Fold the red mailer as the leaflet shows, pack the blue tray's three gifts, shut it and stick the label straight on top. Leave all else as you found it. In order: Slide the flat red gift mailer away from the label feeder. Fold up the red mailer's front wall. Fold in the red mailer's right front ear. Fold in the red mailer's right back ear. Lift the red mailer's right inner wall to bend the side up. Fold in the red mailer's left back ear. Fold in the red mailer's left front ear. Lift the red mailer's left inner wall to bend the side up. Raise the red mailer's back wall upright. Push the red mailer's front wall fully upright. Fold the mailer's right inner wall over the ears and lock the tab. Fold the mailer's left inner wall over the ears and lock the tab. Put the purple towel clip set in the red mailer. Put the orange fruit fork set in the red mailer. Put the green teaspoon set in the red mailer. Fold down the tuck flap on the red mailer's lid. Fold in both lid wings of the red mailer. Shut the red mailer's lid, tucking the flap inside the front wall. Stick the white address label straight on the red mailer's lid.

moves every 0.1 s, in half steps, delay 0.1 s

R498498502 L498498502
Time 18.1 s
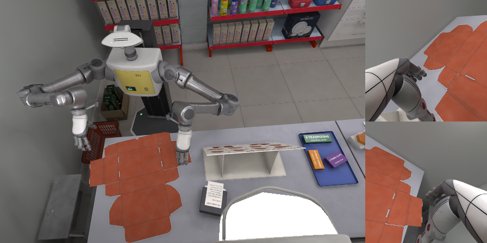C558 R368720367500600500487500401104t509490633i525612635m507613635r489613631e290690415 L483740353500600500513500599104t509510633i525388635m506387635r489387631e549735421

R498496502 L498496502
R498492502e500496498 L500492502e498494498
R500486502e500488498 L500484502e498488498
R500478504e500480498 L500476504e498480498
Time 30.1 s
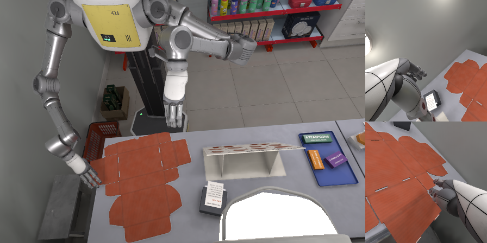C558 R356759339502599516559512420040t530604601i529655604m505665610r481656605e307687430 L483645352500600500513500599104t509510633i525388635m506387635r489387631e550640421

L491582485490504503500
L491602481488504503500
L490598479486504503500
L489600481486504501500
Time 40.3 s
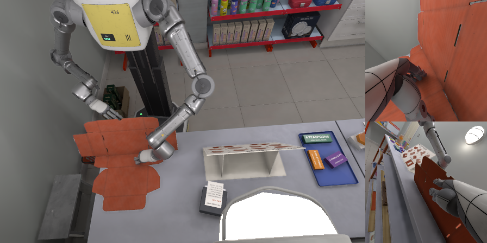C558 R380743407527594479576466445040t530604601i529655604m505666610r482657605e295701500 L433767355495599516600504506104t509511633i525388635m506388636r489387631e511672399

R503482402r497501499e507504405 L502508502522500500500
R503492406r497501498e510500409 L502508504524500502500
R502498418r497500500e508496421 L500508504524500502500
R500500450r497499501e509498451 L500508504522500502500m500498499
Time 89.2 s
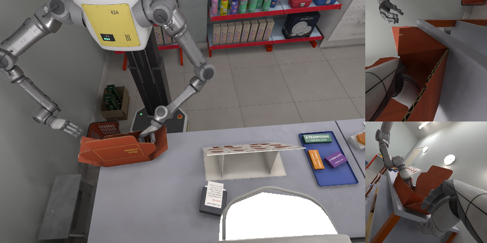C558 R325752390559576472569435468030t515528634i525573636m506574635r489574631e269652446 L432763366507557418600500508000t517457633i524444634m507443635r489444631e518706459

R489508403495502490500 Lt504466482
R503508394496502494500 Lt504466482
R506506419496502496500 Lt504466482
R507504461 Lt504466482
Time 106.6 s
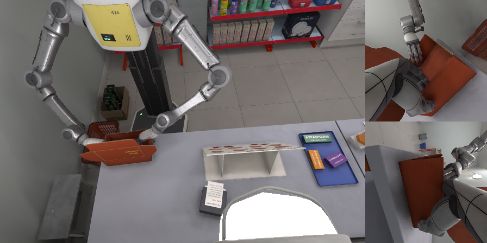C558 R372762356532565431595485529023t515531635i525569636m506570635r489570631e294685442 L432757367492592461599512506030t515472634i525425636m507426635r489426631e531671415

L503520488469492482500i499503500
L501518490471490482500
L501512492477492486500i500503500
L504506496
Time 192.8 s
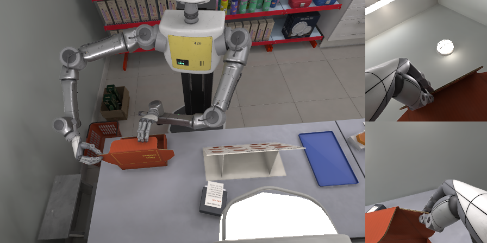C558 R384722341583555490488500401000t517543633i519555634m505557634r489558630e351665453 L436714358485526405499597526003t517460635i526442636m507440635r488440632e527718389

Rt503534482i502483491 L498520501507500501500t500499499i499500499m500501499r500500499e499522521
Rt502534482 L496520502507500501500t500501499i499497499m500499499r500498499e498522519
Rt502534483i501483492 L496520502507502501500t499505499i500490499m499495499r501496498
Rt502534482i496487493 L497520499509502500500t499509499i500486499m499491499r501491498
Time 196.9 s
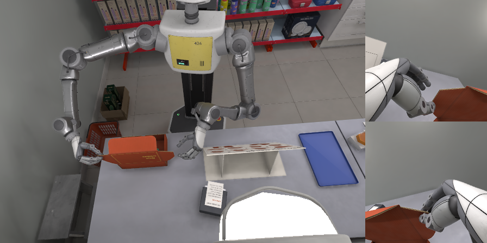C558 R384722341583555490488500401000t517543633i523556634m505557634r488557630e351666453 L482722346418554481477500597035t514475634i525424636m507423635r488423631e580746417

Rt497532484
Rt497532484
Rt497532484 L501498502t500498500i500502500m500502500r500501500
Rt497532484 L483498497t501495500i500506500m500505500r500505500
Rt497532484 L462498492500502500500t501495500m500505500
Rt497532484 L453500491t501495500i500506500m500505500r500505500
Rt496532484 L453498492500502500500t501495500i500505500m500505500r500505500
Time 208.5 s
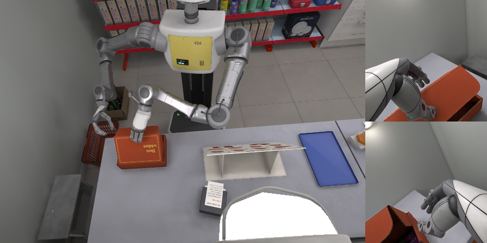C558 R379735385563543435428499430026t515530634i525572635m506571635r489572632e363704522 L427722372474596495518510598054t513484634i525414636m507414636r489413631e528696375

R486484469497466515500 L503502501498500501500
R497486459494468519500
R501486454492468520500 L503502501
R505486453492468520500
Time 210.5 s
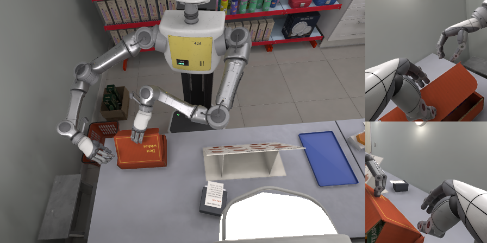C558 R393728346556583499550466420026t515530634i525572635m506571635r489572632e356690451 L426725372474596492518513597055t513485634i525414636m507414636r489413631e528697375

R533500485490470521500
R535502489492468520500
R536502491492468520500
R536504491492468520500 Lt500499500
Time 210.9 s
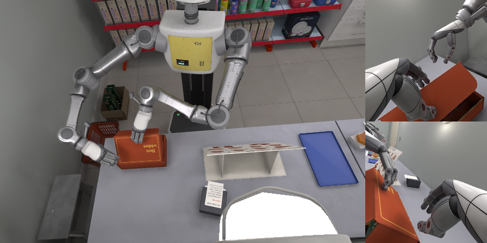C558 R400729343543590505571470437026t515530634i525572635m506571635r489572632e359688440 L426725372474596492518513597055t513485634i525414636m507414636r489413631e528697376

R535506493490468521500 Lt500499500
R536510495490468521500 Lt500499499
R538512494492468520500
R539516493494468519500
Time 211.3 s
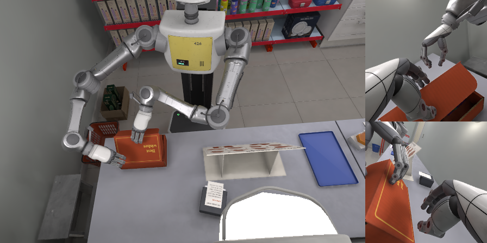C558 R406732342528596507588478457026t515530634i525572635m506571635r489572632e364686431 L426725372474596492518513597054t513484634i525414636m507414636r489413631e528697376

R539518493492466520500
R538524496492466520500
R538530501494468519500
R529532512496476513500
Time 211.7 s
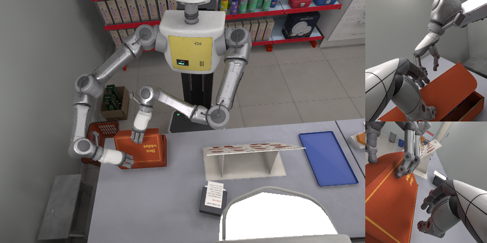C558 R413737340512599507598489481026t515530634i525572635m506571635r489572632e370684422 L426725372474596492518513597055t513485633i525414636m507414636r489413631e528697376

R515532524497488508500 Lt500500501
R505524527 L502506504494500501500
R502512517500500500500 L502518508485500501500
R503504510 L504528507478498500500
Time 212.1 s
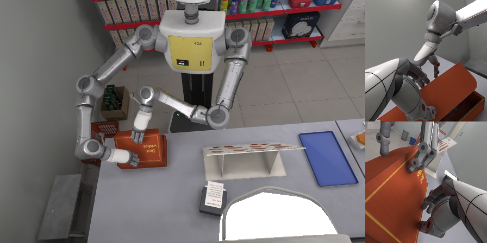C558 R415743344506600506599494489026t515530634i525572635m506571635r489572632e370685422 L426726372473596489518516597055t513485634i525414636m507414636r489413631e528698376

R502502508 L504532503476498501500t500499500e494506505
R502502508 L503534501476498501500
R502504508 L504532500474498502500t500498500
L504524498479500502500
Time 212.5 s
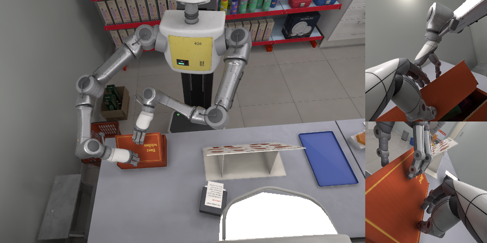C558 R415744345507600506599494489026t515529634i525572635m506571635r489572632e370686423 L427732372473592473516532593056t513486634i525414636m507414636r489413631e527699377

L502512499
hold
Lt501497500
hold
R502502504497500499500 L502508504493500499500
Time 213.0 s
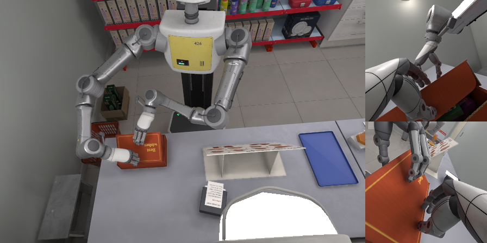C558 R415744345507600506599494490026t515530634i525572635m506571635r489572632e370686423 L427734371473590466516539591056t513486634i525414636m507414636r489413631e526701378

R501504506490500498500 L502520513482500500500
R502504508484502499500 L502530517475500499500t501497500
R501504511482502500500 L502532517472500498500e479510515
R503504510484500499500 L501532515472500498500e478508514
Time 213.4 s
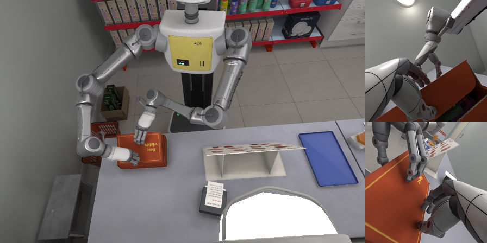C558 R415744345507600500599493490026t515530634i525572635m506571635r489572632e368687426 L427737373473586457516548586055t513485634i525414636m507414636r489413631e525702380

R502502508484500499500 L502532513473500500500e479512515
R501490506488500499500 L502524508488500499500
R497472504495500498500 L502512504512502494500
R496458500 L504502503529504490500
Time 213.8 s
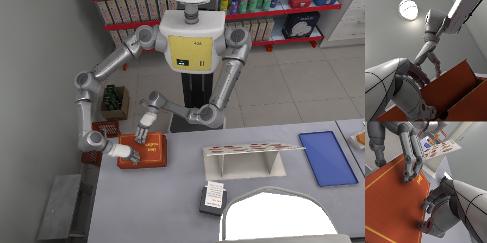C558 R415744346507599489599492491026t515530634i525572635m506571635r489572632e364687432 L427743375474579444517561578053t513483634i525414636m507414636r489413631e521705382

R494454501 L505496502533504490500
R487458502 L504494500535504489500e516488487
R476464501 L502494499535504489500t500501500
R468472499 L502492499534504487500i499502499m500502499
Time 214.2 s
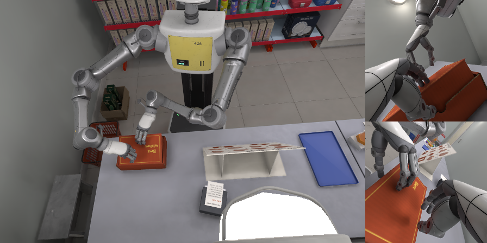C558 R413736346507599488599492491026t515530634i525572635m506571635r489572632e362683432 L427743376479591464523540589054t513483634i525413636m507412636r489413631e524703380

R464478500 L502496499534504487500t500502500e506486490
R464478500 L502500499531506486500i500501500m499503499
R462478501 L502506499530506485500
R464480500 L500518500528504481500i500499500m499504500
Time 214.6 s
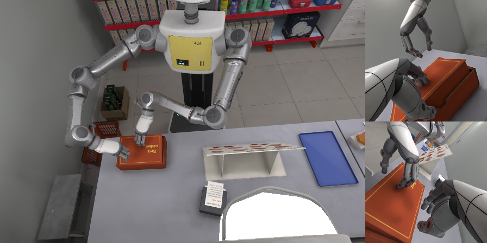C558 R405731346508599488599491491026t515530634i525572635m506571635r489572632e361680433 L427743376488598488528515595055t513484634i525415635m507412635r489413631e526701378

R465482502 L498532501523502479500i500499500
R476486501 L499530503514502484500
R489492501 L501514502507500492500
R501496502 L503502501m501500500
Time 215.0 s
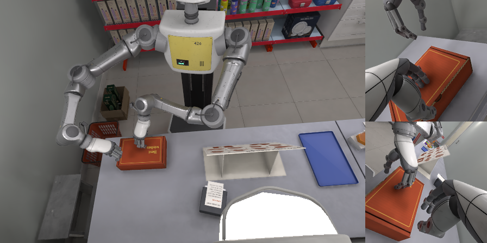C558 R398728346508599488599491491026t515530634i525572635m506571635r489572632e360678434 L427748376501600504531496595054t513484634i525413635m506415635r489413631e523700379

Lm501498500
Rr500499500
R513494495496500497500t500502500i500499500 L511484503i500501500
R529490487491502491500t501507499i500497500m500499500 L522454504498502501500e516478483
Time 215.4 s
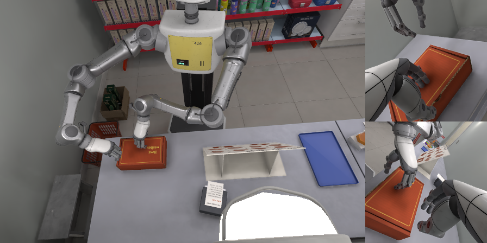C558 R398727346507599488599492491026t515530634i525572635m506571635r489572632e360678434 L427748376502600505531495595054t513484634i525413635m507415635r489413631e522700379

R543486483486502487500t500502500i500499500m500500501 L549442504496512505500
R546486481486500487500t500499500m500499500 L584458502492522511500
R546484481486500487500 L607476499491530513500
R545484479484502486500 L614484498489534514500e647498472
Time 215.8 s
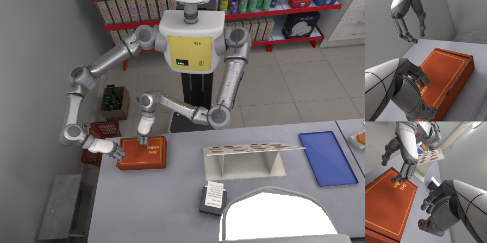C558 R405725342515597481598483491022t516533634i525570635m506571636r489571632e361681434 L436740377498600502539499592054t513484634i525414635m507414635r489413631e533697374

R544488480484502486500 L612488499488534513500e653492482
R542488481486500485500 L610490500488534513500e660494497
R543486483486500487500 L612490499489534514500e666488512
R545486482486502487500 L614490500489534514500
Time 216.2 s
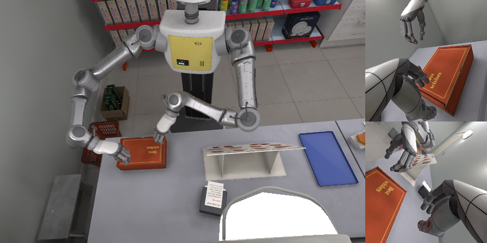C558 R414723336525592471596472493024t515531634i525571635m506570635r489571632e363686433 L459737376488599495559511580054t513484634i525414635m507414635r489413631e565697370

R544486480486502485500 L614488500489536514500
R544486480486500485500 L614490500489536514500
R544488480486500487500 L614490498489534514500e664454571
R544488480485502488500 L614490498489534514500e654438581
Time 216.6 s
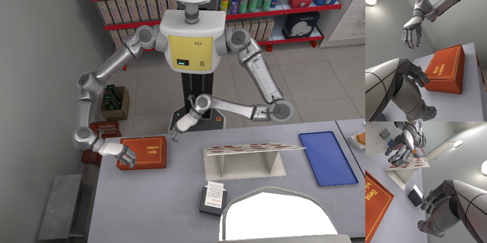C558 R423720332534586462592462495024t515531634i525571635m506570635r489571632e366692431 L482735375476597492576524561054t513484634i525414635m507414635r489413631e601693379

R544488480484502486500 L612488499489534514500
R544486480486502485500 L612490499489534514500
R542488481486502487500 L613490496489534514500
R542488481486502487500 L613490496489536514500
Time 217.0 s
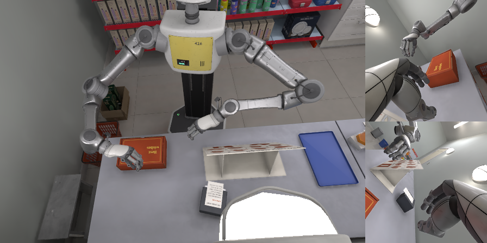C558 R433717326542578453588452499024t515531634i525571635m506570635r489571632e370698429 L504732375464593491585536539054t513484634i525414635m507414635r489413631e630680397

R542490481486500485500 L613490496489536514500
R539490480486500487500 L611492497489534514500
R528492485490502489500 L584494497492526511500
L540496500
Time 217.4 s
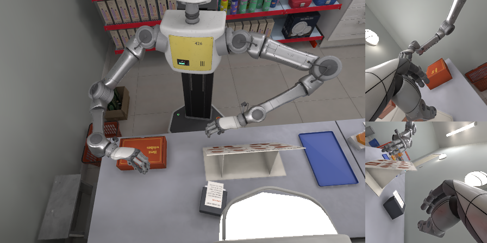C558 R442715321549568446583444503024t515531634i525571635m506570635r489571632e376705426 L527730374453588494587548514054t513484634i525414635m507414635r489413631e644666415

R501498502497500499500 L508500503501504502500
hold
hold
R503496501499502498500 L501498502
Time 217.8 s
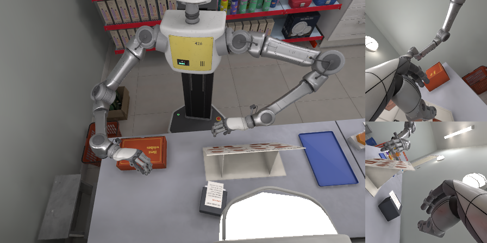C558 R444714320550566444582442504024t515531634i525571635m506570635r489571632e377706426 L532730374450586496586550508054t513484634i525414635m507414635r489413631e645663417

R513488495495504494500
R531476486487506484500e520520492
R547464474482512473500e530528489
R557458462482520464500e541538488
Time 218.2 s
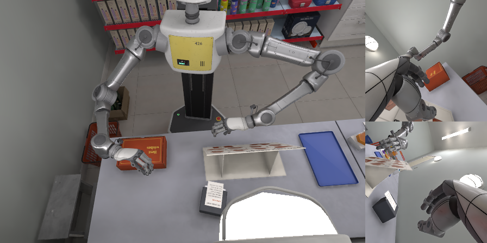C558 R447711319552561440579438505024t515531634i525571635m506570635r489571632e379708426 L532730374450587496586550508054t513484634i525414635m507414635r489413631e645663417

R558458455484528459500e551548490
R558472450491536460500e561556491
R558496450503540462500e571560493
R561530457518540469500e577562497
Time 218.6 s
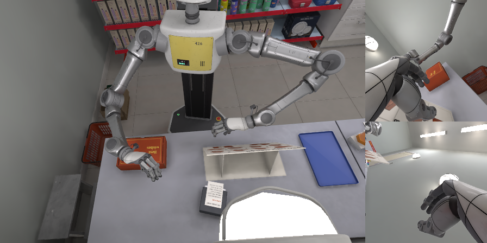C558 R459703308553540425560420499024t515531634i525571635m506570635r489571632e388717424 L532730373450587496586550508054t513484634i525414635m507414635r489413631e645663417

R573568472532536479500e581562501
R592596496544524489500e583558505
R611612524551510499500e580552506
R624612549550494506500e575544506
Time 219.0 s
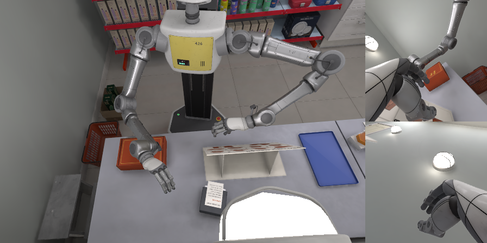C558 R474716301542548423542415469024t515531634i525571635m506570635r489571632e403728424 L532730373450587496586550508054t513484634i525414635m507414635r489413631e645663417

R625600569546482510500e567536508
R613576577537476510500e555524506
R591554572530478510500e540516504 L497498504
R561532554519482506500e526508498
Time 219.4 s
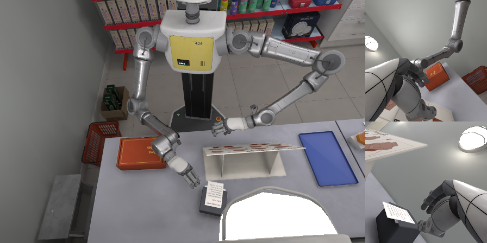C558 R499738314545572447551431449024t515531634i525571635m506570635r489571632e418737426 L532730373450586496586550508054t513484634i525414635m507414635r489413631e645663417

R532514531511488503500e512502496
Re502496495
hold
hold
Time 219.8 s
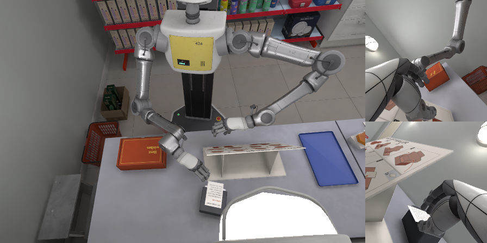C558 R508743322546578458558437447024t515531634i525571635m506570635r489571632e421738426 L532730374450587496586550508054t513484634i525414635m507414635r489413631e645663417

hold
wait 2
R495498503
R493498504
R495498503
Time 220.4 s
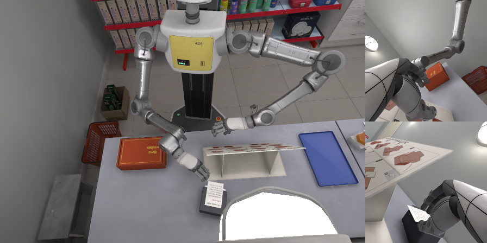C558 R508743322546578458558437447024t515531634i525571635m506570635r489571632e421738426 L532730374450587496586550508054t513484634i525414635m507414635r489413631e645663417

hold
hold
R502502499r500499500
R514522488497502499500t500502500i500499500
R527542475t500507499i500496499m500499500
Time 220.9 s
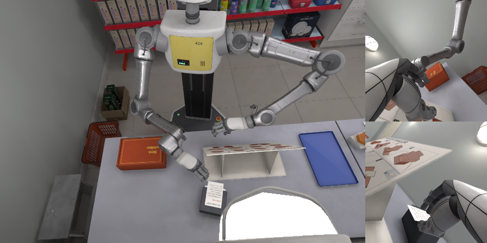C558 R508743322546578458558437447024t515531634i525571635m506570635r489571632e421738426 L532730374450587496586550508054t513484634i525414635m507414635r489413631e645663417

R534538469t500501500i500499500m500500501
R531522468
R529508474
R523500479m500499499
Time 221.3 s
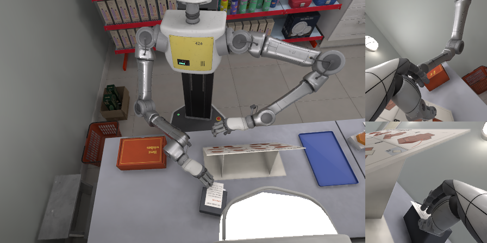C558 R514750316546577457557437448020t516533634i525569635m506570636r489570632e428737422 L532730373450587496586550508054t513484634i525414635m507414635r489413631e645663417

R513498491
R502498499
hold
hold
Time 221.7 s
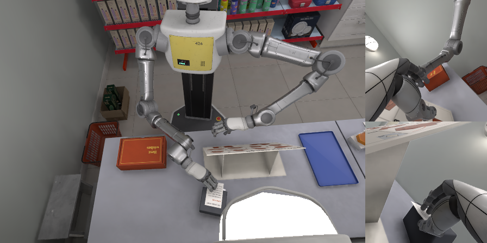C558 R517751312546577457557437448021t516532634i525569635m506569635r489570632e431735419 L532730374450587496586550508054t513484634i525414635m507414635r489413631e645663417

Rt500501500i500499500m500499500r500498500
Rt501504500i500496500m500496500r500494500
R501498502i500495500
Rt501504500i500495500m500496500r500494500
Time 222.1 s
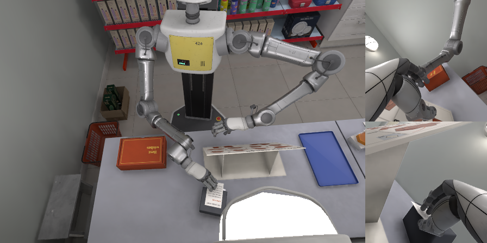C558 R517751312546577457557437448017t516534634i525567635m506567635r489566632e431735420 L532730374450587496586550508054t513484634i525414635m507414635r489413631e645663417

Rt501503500i500495500m500496500r500494500
R498496501t501503500i500495500m500496500r500494500
Rt500503500i500495500m500496500r500494500
Rt501503500i500495500m500496500r500495500
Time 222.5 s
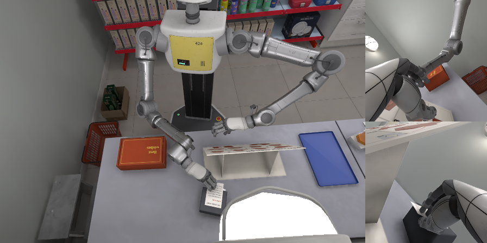C558 R518751312546577457557437448007t517538634i525561636m506562635r489559632e432735419 L532730374450587496586550508054t513484634i525414635m507414635r489413631e645663417

Rt501504500m500496500r500499499
Ri500500499m500501500
Rt501504500m500501500
Rt500501499i499497499m500498499r500498499
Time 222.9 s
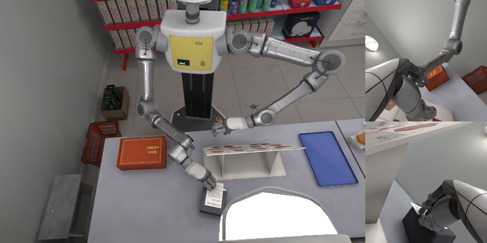C558 R518750312546577457557437448003t517540634i525559635m507561636r489560632e432735419 L532730374450587496586550508054t513484634i525414635m507414635r489413631e645663417

Rt500504498i499494499m500496499
Rt500508497i499492498m500494498r500497499
Rt501509497
Rt501511496
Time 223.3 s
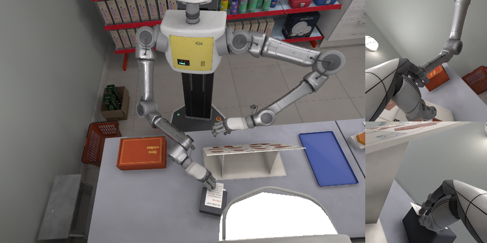C558 R518751312546577457557437448001t517541634i525557635m507560635r489559632e432735419 L532730374450586496586550508054t513484634i525414635m507414635r489413631e645663417

R497496504t500509498i499496499
R497478504t500508498
R497458504t500508497
R498440501499502498500t500508497i499495498m499495498r500497499
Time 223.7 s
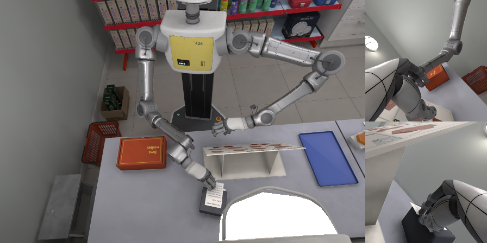C558 R518748312546577457557437448000t517542634i525556635m507560635r489559632e431735419 L532730373450587496586550508054t513484634i525414635m507414635r489413631e645663417

R496432500495502496500t500507498
R487426500492500493500t499504499m500498499
R474426502494500492500t499504499i499496499
R457432504494500492500t499504499
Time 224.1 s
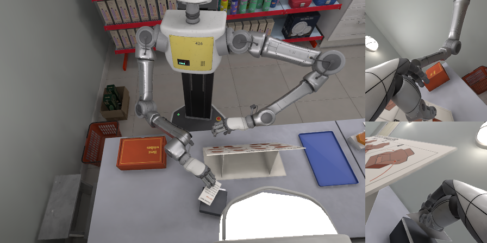C558 R516734312549574454554433450000t517544633i525556635m506558635r489557631e430733418 L532730374450586496586550508054t513484634i525414635m507414635r489413631e645663417

R452440507494500492500t499504499
R464462505t499505498
Rt499505498
Rt499505498r500501500
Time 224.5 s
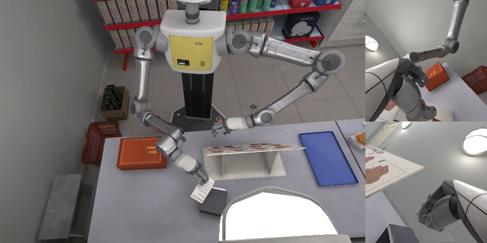C558 R508724312551571452552429451000t517543634i525555635m507558635r489556631e423732418 L532730374450587496586550508054t513484634i525414635m507414635r489413631e645663417

Rt499505499
Rt499505499m500499500
Rt499505499
R474496502t499505498 L481496503499498498500
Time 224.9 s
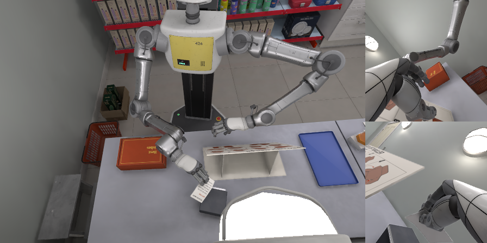C558 R509724312551571452552429451000t517543634i525555635m507558635r489557631e422732418 L532730374450587496586550508054t513484634i525414635m507414635r489413631e645663417

R430494500499498498500t499505498 L452496502499496494500
R397496505t498505498 L428496501502496490500
R387500520502496495500t498505498i499496498 L418494502501496488500
R391502538503492489500t498505498 L420492503499496489500
